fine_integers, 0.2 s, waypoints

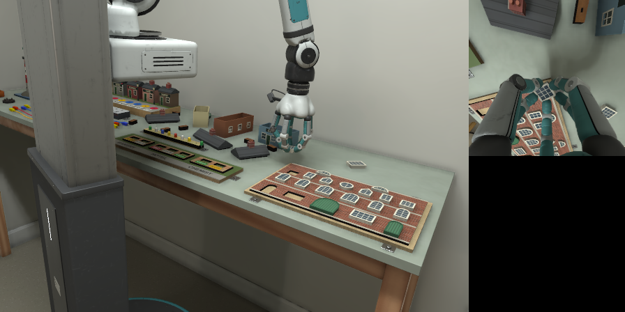R 452 -161 916, 0 1 -100, 58 -81 0, 30, tips 0 -24 147, 19 -7 147, 14 18 147, -13 17 147, -23 -7 147. Base. Camera -315 -819 1244, 61 71 -35, 77 -63 6
45224,-16116,91633,-29863,-9562,-98,2987,0,-2440,14742,1943,-674,14674,1373,1846,14741,-1263,1728,14666,-2346,-749,14707,0,0,0

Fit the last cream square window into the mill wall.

42293,-20102,90386,-30538,-7338,0,1491,0,-1899,14529,1548,-695,14531,1044,1291,14464,-1126,1372,14441,-1742,-562,14495,5,-10,1
